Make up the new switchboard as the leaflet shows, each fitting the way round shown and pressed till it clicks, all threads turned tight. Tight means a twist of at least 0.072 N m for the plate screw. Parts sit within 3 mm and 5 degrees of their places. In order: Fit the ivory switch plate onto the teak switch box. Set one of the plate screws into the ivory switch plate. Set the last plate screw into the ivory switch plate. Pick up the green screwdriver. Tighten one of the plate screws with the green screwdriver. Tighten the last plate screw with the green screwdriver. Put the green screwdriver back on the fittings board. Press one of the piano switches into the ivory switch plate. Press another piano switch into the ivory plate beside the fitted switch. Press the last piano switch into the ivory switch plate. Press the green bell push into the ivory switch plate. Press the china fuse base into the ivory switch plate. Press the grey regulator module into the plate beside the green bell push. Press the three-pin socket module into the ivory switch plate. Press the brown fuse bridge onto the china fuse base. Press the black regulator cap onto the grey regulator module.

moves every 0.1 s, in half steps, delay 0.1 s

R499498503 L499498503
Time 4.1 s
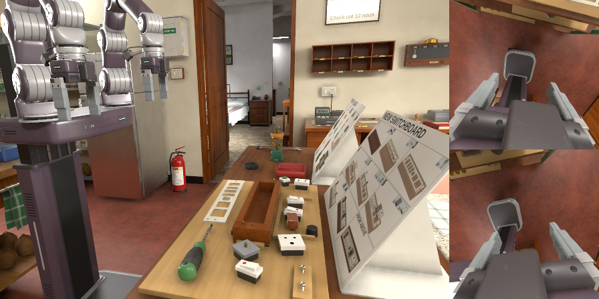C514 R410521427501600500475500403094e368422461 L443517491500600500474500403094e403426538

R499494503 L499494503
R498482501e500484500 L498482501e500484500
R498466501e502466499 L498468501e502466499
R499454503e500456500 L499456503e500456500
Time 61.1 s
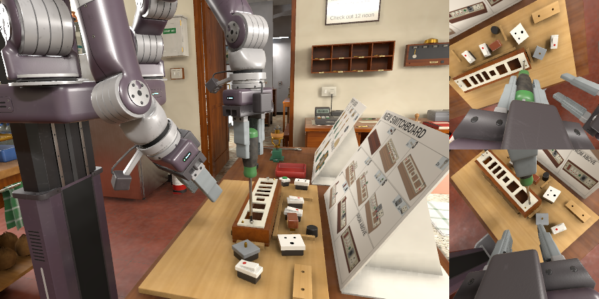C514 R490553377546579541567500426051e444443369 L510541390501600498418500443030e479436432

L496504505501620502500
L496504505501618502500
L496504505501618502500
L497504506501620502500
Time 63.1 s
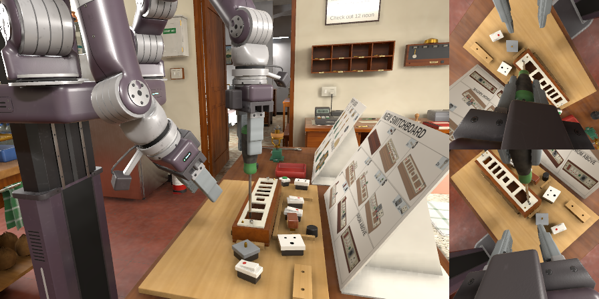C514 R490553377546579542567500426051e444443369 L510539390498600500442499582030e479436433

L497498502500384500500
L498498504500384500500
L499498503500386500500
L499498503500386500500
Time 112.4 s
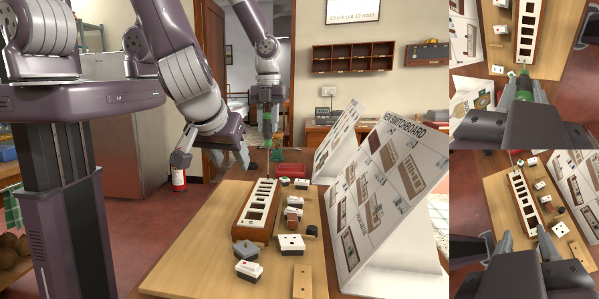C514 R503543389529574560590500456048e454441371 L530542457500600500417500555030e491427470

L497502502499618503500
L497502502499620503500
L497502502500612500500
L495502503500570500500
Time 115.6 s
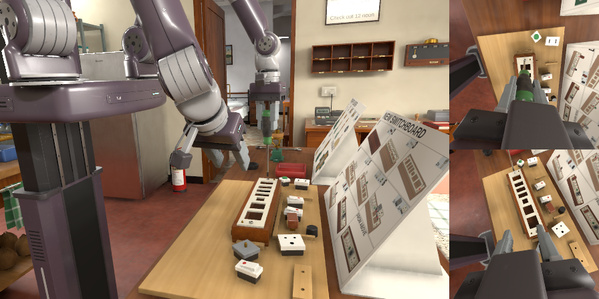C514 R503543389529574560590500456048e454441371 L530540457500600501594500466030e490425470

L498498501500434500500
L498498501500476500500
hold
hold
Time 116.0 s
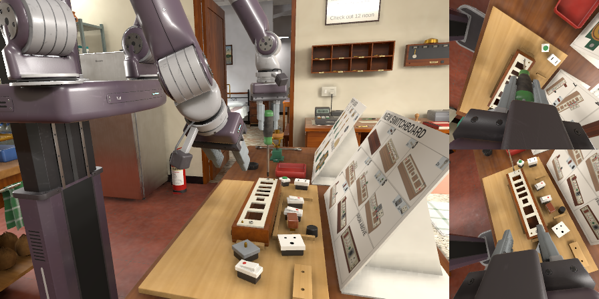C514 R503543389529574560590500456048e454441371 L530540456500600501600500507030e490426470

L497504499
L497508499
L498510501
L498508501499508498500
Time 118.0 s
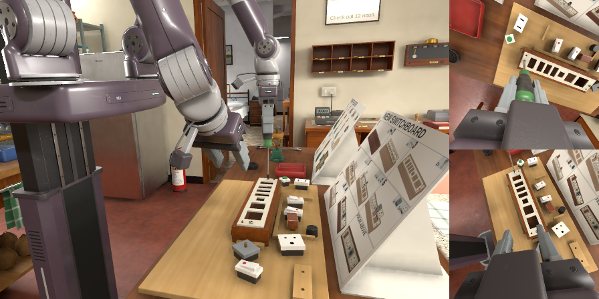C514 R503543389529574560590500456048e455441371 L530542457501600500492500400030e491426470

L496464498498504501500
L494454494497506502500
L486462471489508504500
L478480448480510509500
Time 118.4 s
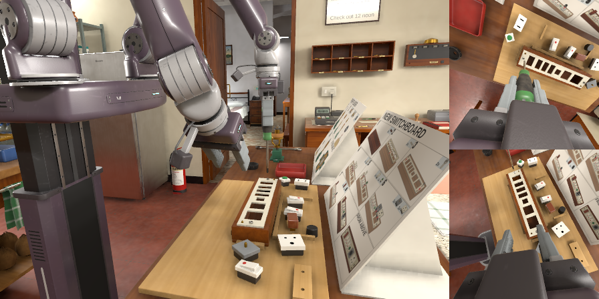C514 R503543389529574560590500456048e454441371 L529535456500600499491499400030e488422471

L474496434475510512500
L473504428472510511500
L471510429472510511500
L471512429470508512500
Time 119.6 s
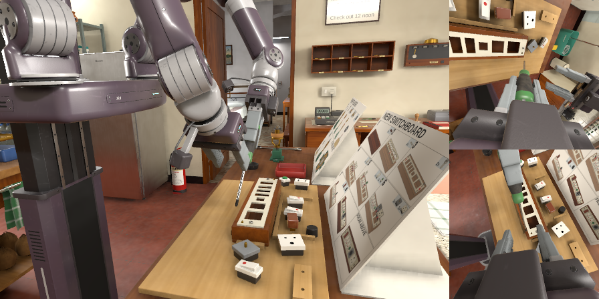C514 R503543389529574560590500456048e454441371 L510542409472579445480439423030e493440459

L482530455482502505500
L488532479489500501500
L494520494496500500500
hold
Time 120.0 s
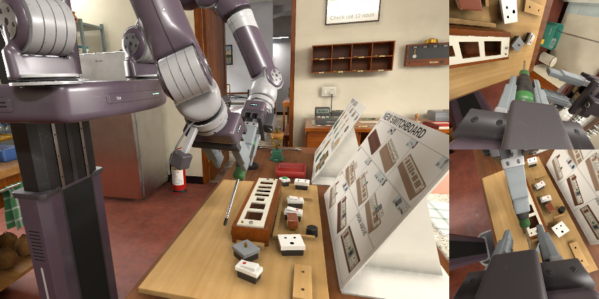C514 R503543389529574560590500456048e454441371 L507548400469571437481430431030e494447456

hold
R502510512
R508524523
R511532528
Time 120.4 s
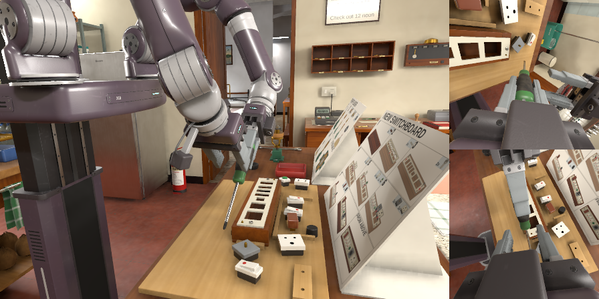C514 R503544390529574560590500457048e455442372 L507549400468571437481430431030e494448455

R512534530
R513530527
R508524523
R502512512
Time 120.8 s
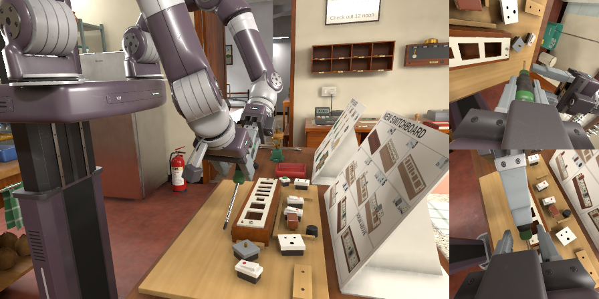C514 R507552396529574560590500457048e460449375 L507549400468571437481430431030e494448455

hold
hold
hold
R498498501500500500460
R498498501500500500460
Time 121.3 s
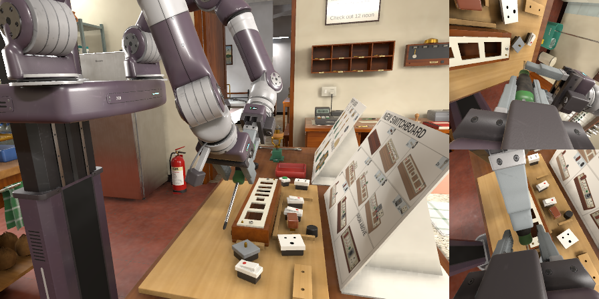C514 R507553397529574560590500456048e460449375 L507549400468571437481430431030e494448455

R498498501500500500460
hold
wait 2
L498498501500500500516
hold
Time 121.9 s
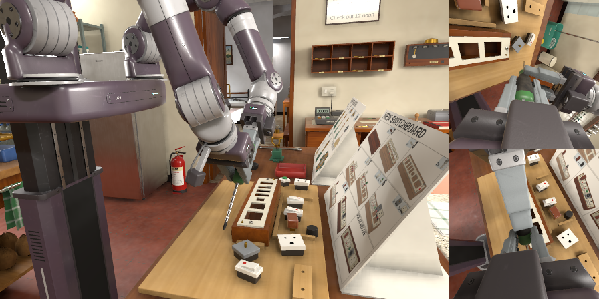C514 R507553397529574560590500456027e460449375 L507549400468571437481430431036e495448455

hold
hold
L500490509
L507476521
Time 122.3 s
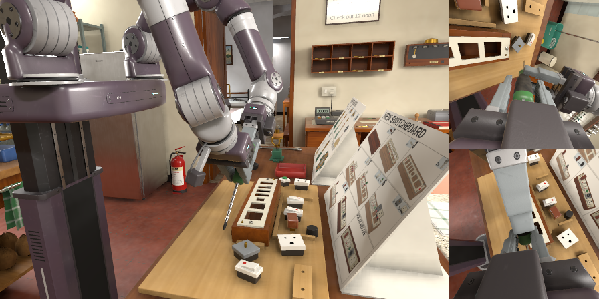C514 R507553397529574560590500456027e460449375 L507549400468571437481430431046e494448455

L515458539
L524440558
R498498504 L526444577504508495503
L521474598513524486500
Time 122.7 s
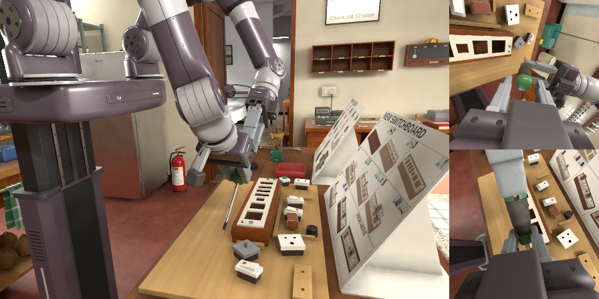C514 R507553397529574560590500457027e460449375 L512538412468572438478431431049e494438464

R496500500499506507500 L516506608519538477500
R493506495501516522500 L510528611521548472500
R485512490501532538500 L508540611518554471503
R479518487501546550500 L508542611516558472500
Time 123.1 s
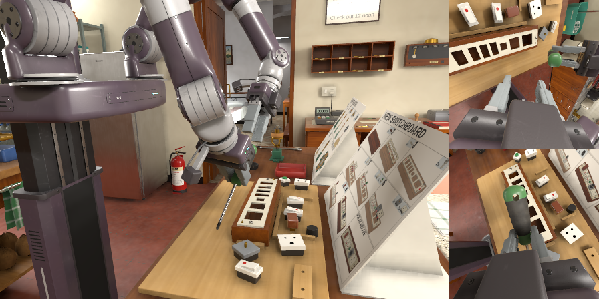C514 R505555396524578557582515445027e462448375 L516542436467585459444447436052e496436471

R476520486498554554500 L509540612514560472500
R476520486497558555500 L509540612511560471500
R476520486494562554500 L509540612511562471504
R475520484492562551500 L510540611512564468500
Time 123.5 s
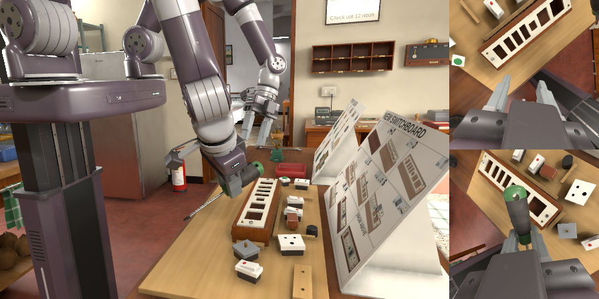C514 R501559393514586550547538420027e465447375 L518550457471593477415464461056e497438476

R477520483491564549500 L513538608514562467500
R477520483489564545500 L513536601514558467500
R477520483487564542500 L512528583514548469500
R477520483485566538500 L510520559513534470500
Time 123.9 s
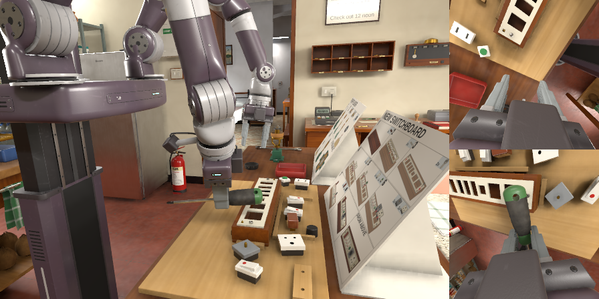C514 R496564389503592539490539409027e470446375 L521558479487599494401487500056e496439484

R478520485483568535500 L505510534510520478503
R478520485483568530500
R477520483482568529500 L499500503502502496500
R477520483480568525500
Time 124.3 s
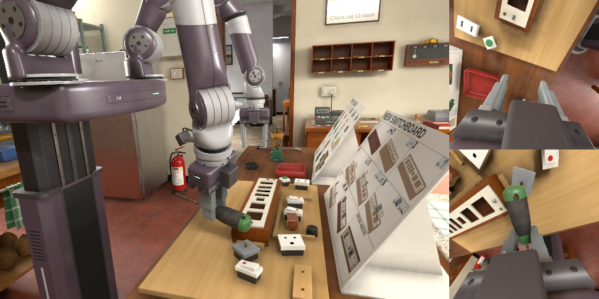C514 R491569385495596526432516428027e476447375 L523560485500600500401500512059e494438486

R477518483480568521500
R478518485478570517500
R479520484477570516500 L497498499
R479520484476570511500
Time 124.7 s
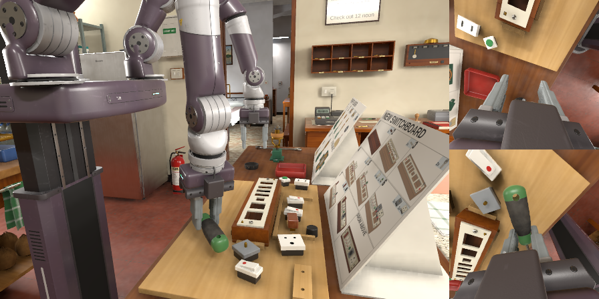C514 R487573382492598515406498465027e479448376 L523560485500600500401500512059e494438486

R482520485478564506500
R486522487482552501500
R488526491486538496500 Le519492501
R492530493490526494500
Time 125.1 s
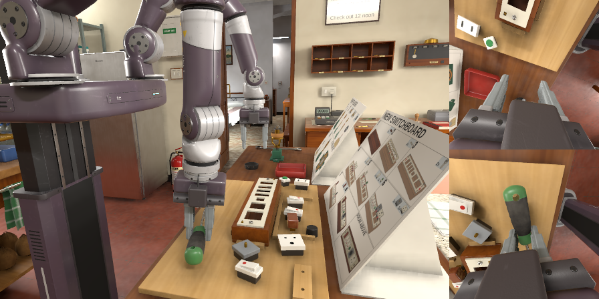C514 R484580379493600504401493512027e482453378 L523560485500600500401500512059e496438486

R495532496493516492500
R499532498495508491500
R497522499498502492500
R498508501
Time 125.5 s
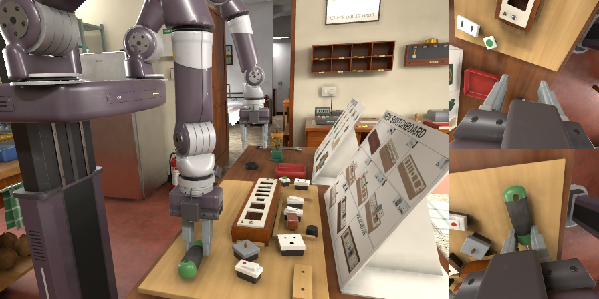C514 R484586378498600500402498520027e478459380 L523560485500600500401500512059e496437486

R498500501
hold
hold
hold
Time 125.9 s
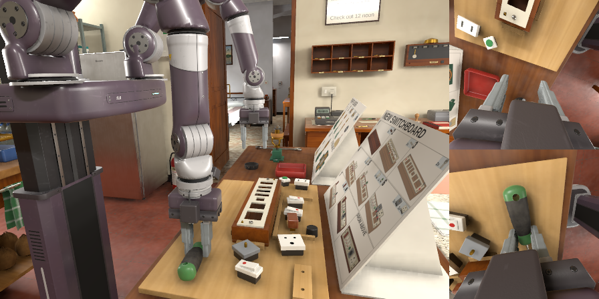C514 R484587378499600500402499520027e475460380 L523560485500600500401500512059e496438486

hold
L497496499
hold
hold
L497500499
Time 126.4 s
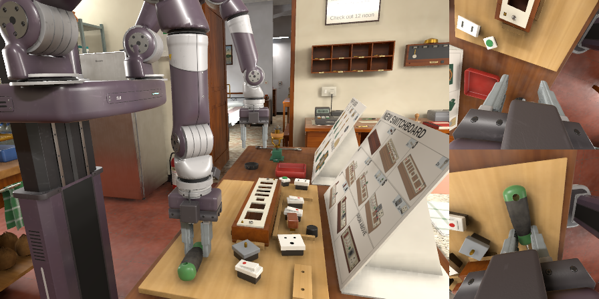C514 R484587378499600500402500520027e475460380 L523560485500600500401500512059e496437486

hold
R498500501499500498511
hold
hold
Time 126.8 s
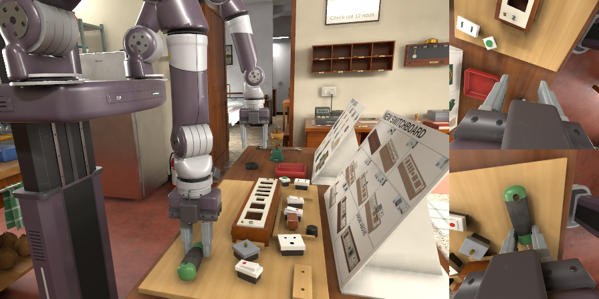C514 R484587378500600499402500520038e475461381 L522560485500600500401500512059e496437486

hold
R497494499
R497474499
R503452501502500499503
R521450513
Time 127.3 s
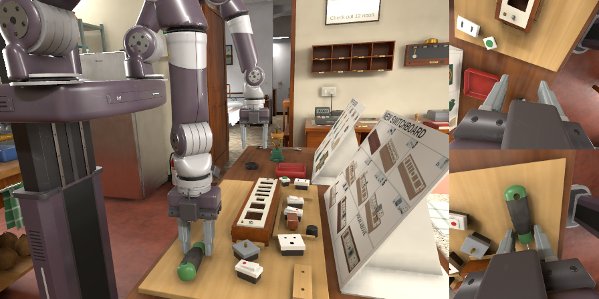C514 R484583378500600500402500520040e474455381 L522560485500600500401500512059e496437486

R538458527501502502500
R547464531499504503504
R540476526500504500500
R527490519
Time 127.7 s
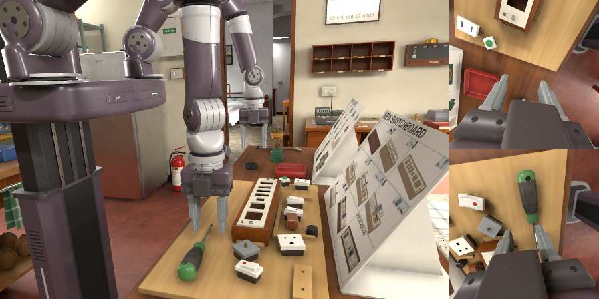C514 R491575383500600500402500521045e483449384 L522560485500600500401500512059e496437486

R522496515502502499500
R519500517
R521500516500502500500
R524498514e502504515 Le500502500
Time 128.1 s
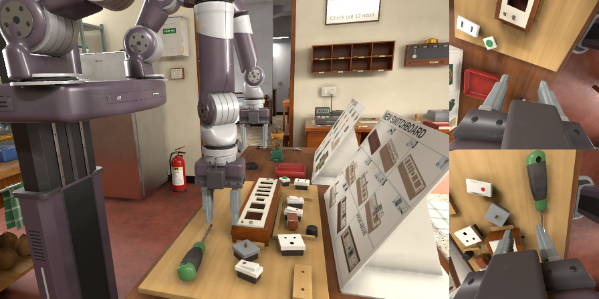C514 R497574387501600501403500522045e487448387 L522560485500600500401500512059e496437486

R526498513498502501500e500506516
R521494513
R528490514497504499504
R552500530500506500500
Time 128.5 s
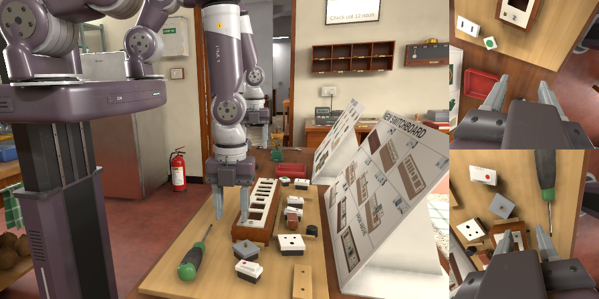C514 R502573390500600500403500523045e487448391 L523560485500600500401500512059e496437486

R582500552500506500505
R598500564500508500500
R601500565500508500503
R597498562501508497500
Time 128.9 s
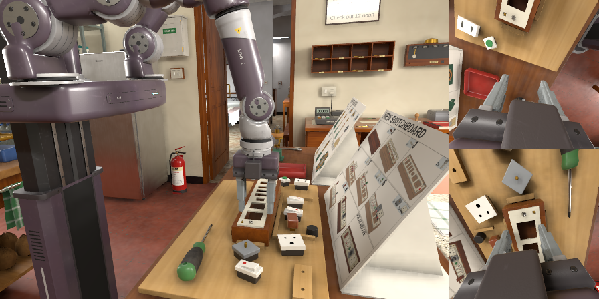C514 R521574402499600499404499529057e490456401 L523560485500600500401500512059e496437486

R590498557501508497500
R568502542
R541508527501502497500
R519506512
